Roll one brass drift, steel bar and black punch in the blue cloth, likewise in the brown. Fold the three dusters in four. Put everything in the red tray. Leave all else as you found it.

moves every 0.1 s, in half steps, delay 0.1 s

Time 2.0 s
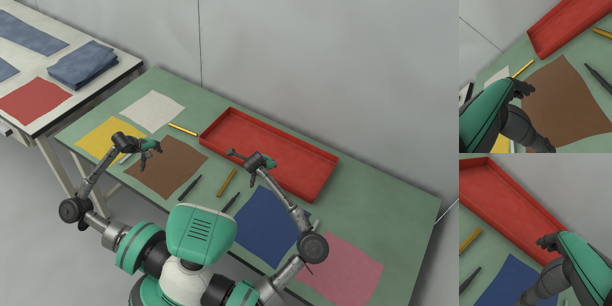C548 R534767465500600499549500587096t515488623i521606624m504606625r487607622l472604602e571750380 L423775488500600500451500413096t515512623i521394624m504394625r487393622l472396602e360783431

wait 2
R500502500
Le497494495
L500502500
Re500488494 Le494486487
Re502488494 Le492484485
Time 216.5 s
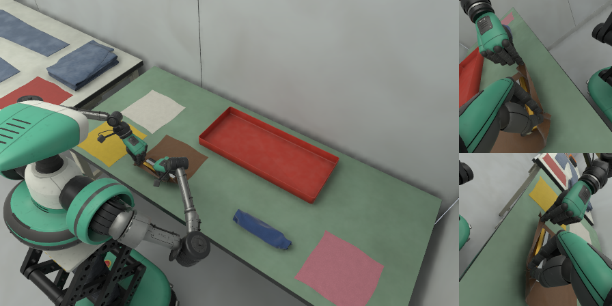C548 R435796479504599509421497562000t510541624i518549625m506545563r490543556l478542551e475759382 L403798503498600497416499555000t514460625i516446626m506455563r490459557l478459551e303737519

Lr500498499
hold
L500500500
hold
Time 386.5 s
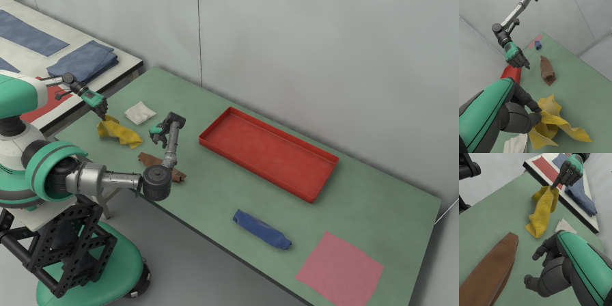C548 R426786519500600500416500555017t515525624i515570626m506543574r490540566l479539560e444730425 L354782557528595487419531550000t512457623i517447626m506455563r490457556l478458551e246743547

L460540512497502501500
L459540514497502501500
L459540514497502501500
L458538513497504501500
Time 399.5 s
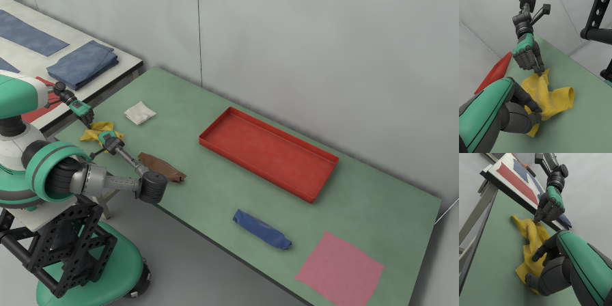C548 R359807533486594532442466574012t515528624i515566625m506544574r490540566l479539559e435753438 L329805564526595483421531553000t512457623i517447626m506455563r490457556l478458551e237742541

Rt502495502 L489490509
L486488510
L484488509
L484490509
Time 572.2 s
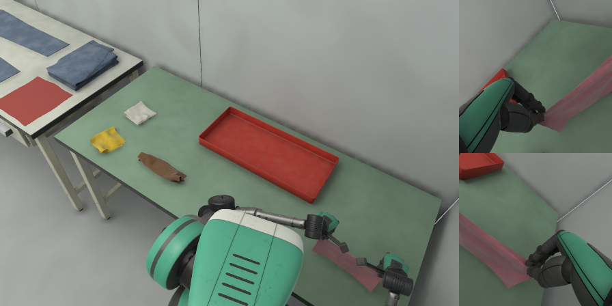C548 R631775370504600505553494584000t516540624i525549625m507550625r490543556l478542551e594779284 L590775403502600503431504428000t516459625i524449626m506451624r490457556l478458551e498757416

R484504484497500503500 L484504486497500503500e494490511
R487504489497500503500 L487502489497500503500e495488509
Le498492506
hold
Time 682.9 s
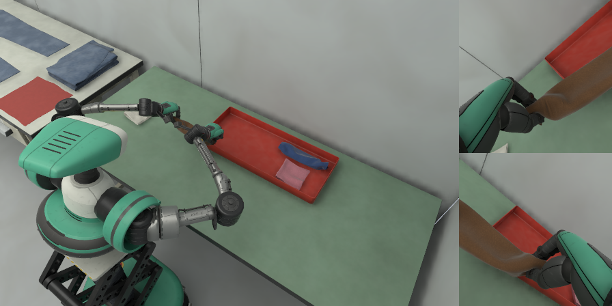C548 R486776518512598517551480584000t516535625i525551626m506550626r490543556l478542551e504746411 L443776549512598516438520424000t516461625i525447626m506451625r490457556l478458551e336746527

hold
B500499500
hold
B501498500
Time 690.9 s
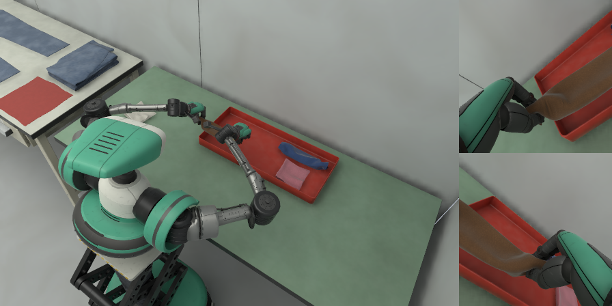C548 R515776519512598517550480584000t516535625i525551626m506550626r490543556l478542551e534746413 L471776549511598517439520424000t516461625i525447626m506451625r490457556l478458551e365746526

hold
B501499500
hold
B501499500
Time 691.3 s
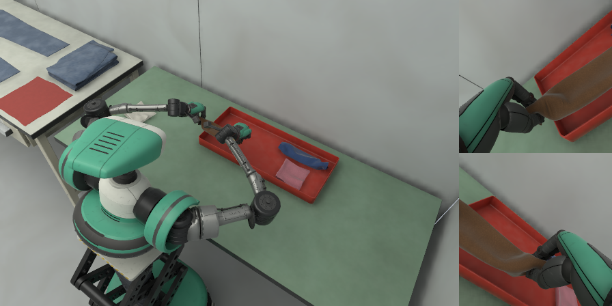C548 R516776519512598517550480584000t516535625i525551626m506550626r490543556l478542551e534746413 L472776549511598517439520423000t516461625i525447626m506451625r490457556l478458551e366746526

B501498500
B502498500
B502497500
B502497500
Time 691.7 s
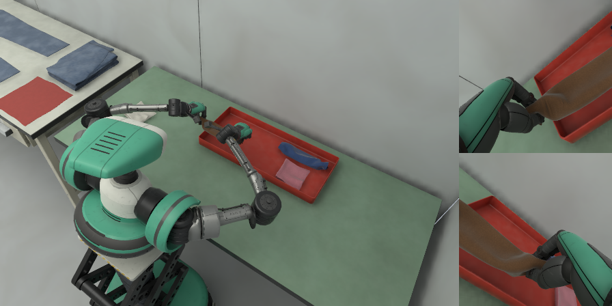C548 R516776519512598517550480584000t516535625i525551626m506550626r490543556l478542551e535746413 L472776549511598517439520424000t516461625i525447626m506451625r490457556l478458551e367746526

B502497500
B503497500
B503496500
B503496501
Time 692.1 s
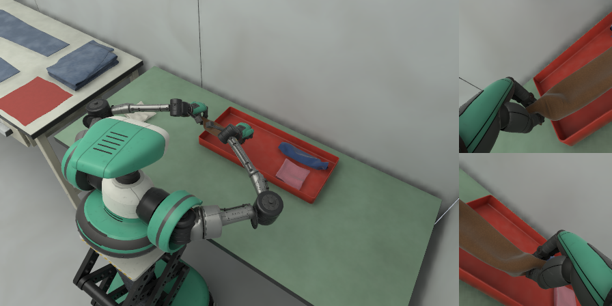C548 R518776519512598517550480584000t516535625i525551626m506550626r490543556l478542551e537746413 L474776550511598517439520424000t516461625i525447626m506451625r490457556l478458551e368746527

B503496501
B503496500
B503495500
B503495500
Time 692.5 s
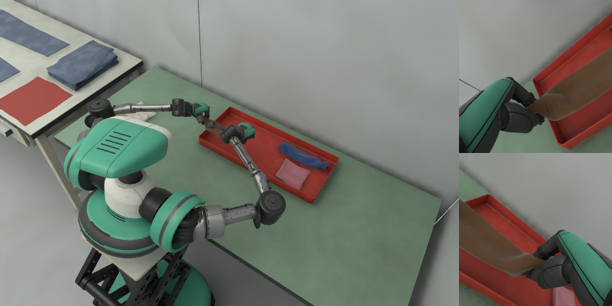C548 R520776520512598517550480584000t516535625i525551626m506550626r490543556l478542551e539746413 L476776550511598517439520423000t516461625i525447626m506451625r490457556l478458551e370746527

B503495500
B503495500
B504495500
B504496501
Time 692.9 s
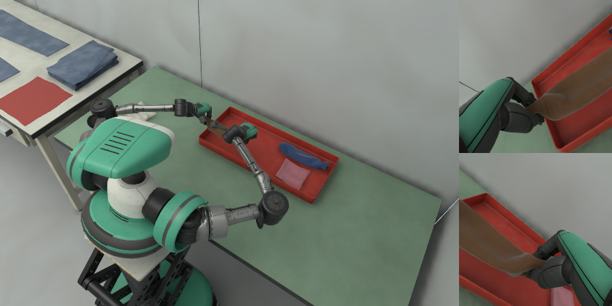C548 R523776519512598517550480584000t516535625i525551626m506550626r490543556l478542551e541746413 L478776550511598517439520423000t516461625i525447626m506451625r490457556l478458551e372746526

B503496501
B503496500
B503495500
B503496500
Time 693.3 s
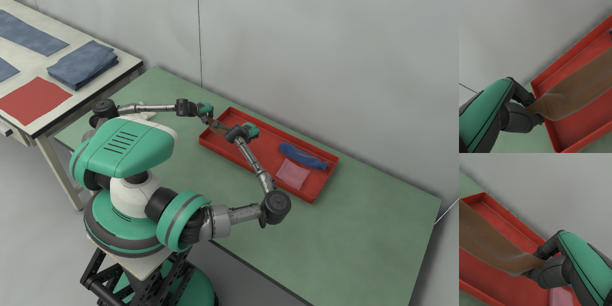C548 R525776520512598517550480584000t516535625i525551626m506550626r490543556l478542551e543746413 L480776550511598517439520423000t516461625i525447626m506451625r490457556l478458551e374746526

B503496501
B503496500
B503496500
B502497500
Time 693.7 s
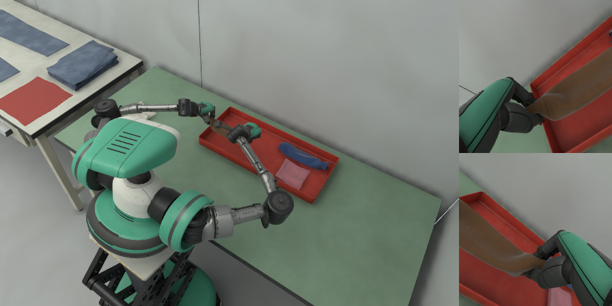C548 R527776520512598517550480584000t516535625i525551626m506550626r490543556l478542551e545746413 L482776550511598517439520423000t516461625i525447626m506451625r490457556l478458551e376746527

B502497500
B502497500
hold
B501498500
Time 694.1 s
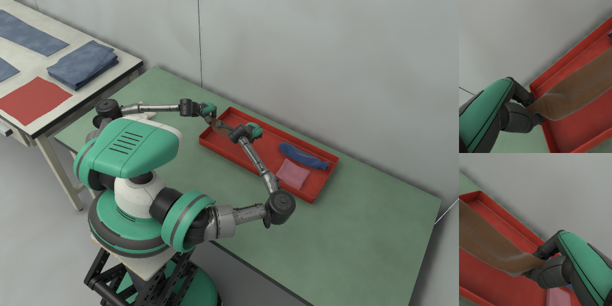C548 R528776520512598517550480584000t516535625i525551626m506550626r490543556l478542551e547746413 L484776550511598517439520423000t516461625i525447626m506451625r490457556l478458551e378746527

hold
B501498501
hold
hold
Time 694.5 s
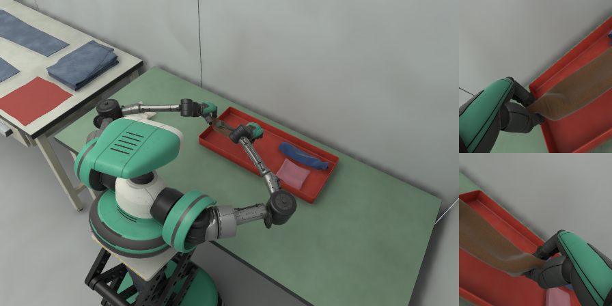C548 R529776520512598517549480585000t516535625i525551626m506550626r490543556l478542551e548746413 L484776550511598517439520423000t516461625i525447626m506451625r490457556l478458551e379746526

hold
hold
hold
hold
R502496501 L502496501
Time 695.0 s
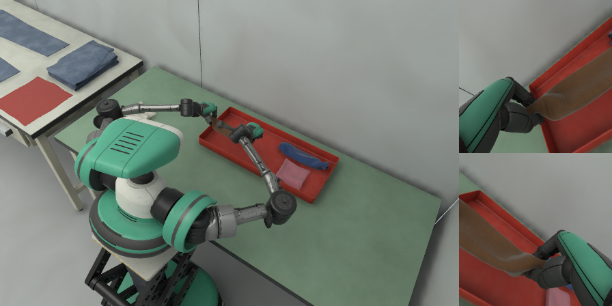C548 R529776520512598517549480585000t516535625i525551626m506550626r490543556l478542551e548746414 L484776550511598517439520423000t516461625i525447626m506451625r490457556l478458551e379746526

R505496504 L505496504
R508496507 L508496507
R509496510503500499500 L509496510503500499500
R511496512 L511496512
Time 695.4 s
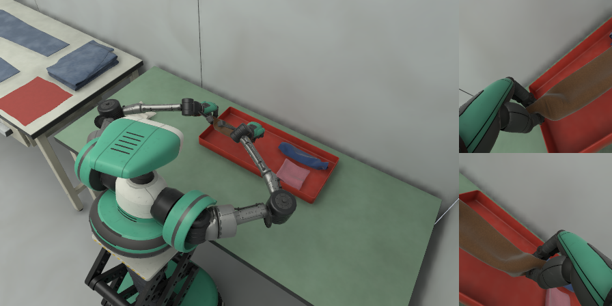C548 R530776521512598517549480585000t516535625i525551626m506550626r490543556l478542551e548746414 L486776551511598517439520423000t516461625i525447626m506451625r490457556l478458551e380746526

R514496513 L514496513
R518496517503500499500 L517496518501500498500
R519498519 L518496521503500497500
R520498522503500499500 L520498522
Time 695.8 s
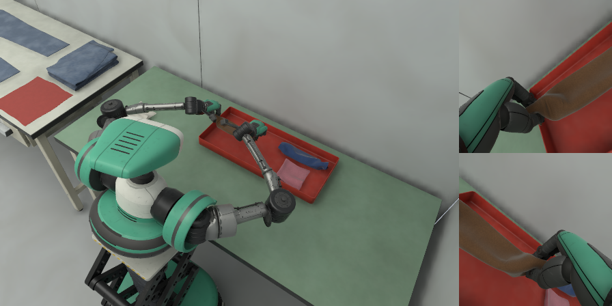C548 R533776525513597518549478584000t516535625i525551626m506550626r490543556l478542551e547746415 L489776555512598518439521423000t516461625i525447626m506451625r490457556l478458551e383747527

R522498522503500499500 L520500522503500497500
R522498522 L520500523
R520500522503498499500 L520500523503500497500
R520498523505498497500 L520498523
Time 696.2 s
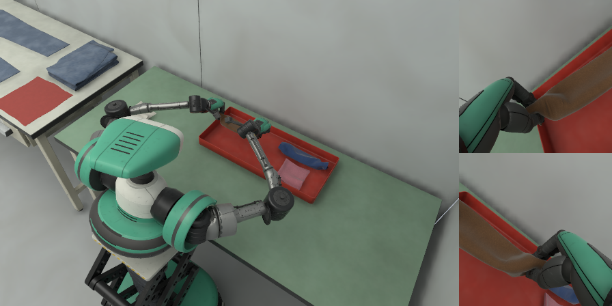C548 R538777530513597519549477584000t516535625i525551626m506550626r490543556l478542551e546747418 L494777560513597519440523424000t516461625i525447626m506451625r490457556l478458551e387747527

R520500523 L520498522503500497500
R520500522 L520498523503500497500
R520502522503500499500e496496513 L518500523503500497500e517496499
R518500523505500497500e496496513 L518502523503500497500
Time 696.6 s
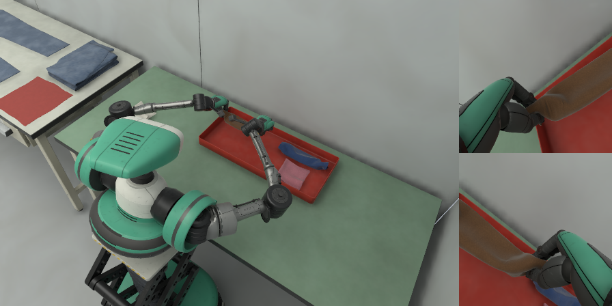C548 R542778535514597521548475584000t516535625i525551626m506550626r490543556l478542551e545747421 L498778565514597521440525424000t516461625i525447626m506451625r490457556l478458551e391748527

R518500523e494498513 L518502523
R518502523 L518502523503500499500
R517502525503500499500 L517502525503500497500
R519506525 L517506525
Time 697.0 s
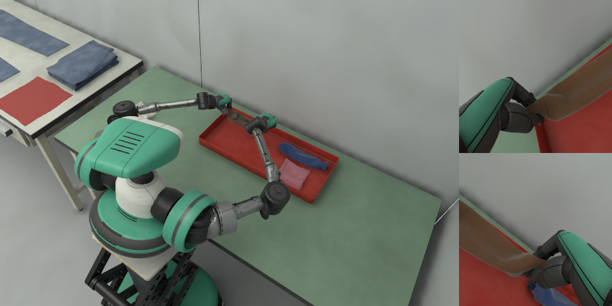C548 R546779540515596522548473583000t516535625i525551626m506550626r490543556l478542551e544747424 L502779570515596522440527424000t516461625i525447626m506451625r490457556l478458551e395747526

R518508527503500499500 L518508527503500499500
R520510528503500499500 L519508530503500499500
R518512527 L519510530
R518512527503500499500 L518512527503500497500
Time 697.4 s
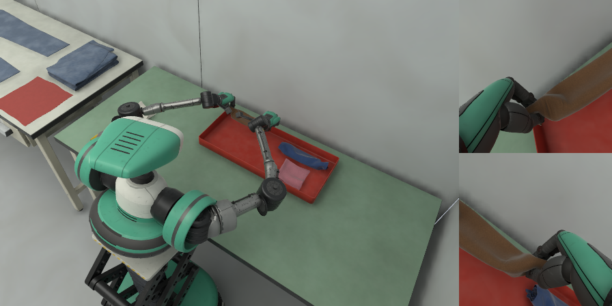C548 R550782546516596523548472583000t516535625i525551626m506550626r490543556l478542551e541748428 L506782576516596523440528425000t516461625i525447626m506451625r490457556l478458551e400748525

R517514525503500499500 L517514525
R514516522503500499500 L514516522
R513518519503500499500 L513516519503500499500
R508518513503500499500 L508518513
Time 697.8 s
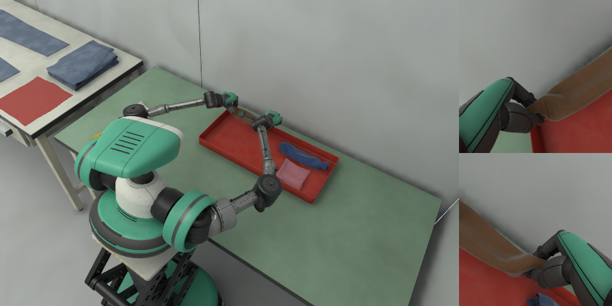C548 R554786552517596524548471583000t516535625i525551626m506550626r490543556l478542551e538749433 L510786582516596524441529425000t516461625i525447626m506451625r490457556l478458551e405750524

R506518508 L504518508
R501520503 L501520503
R501524498497500501500 L500524500498500499500
R499528497497500503500 L499528497496500501500
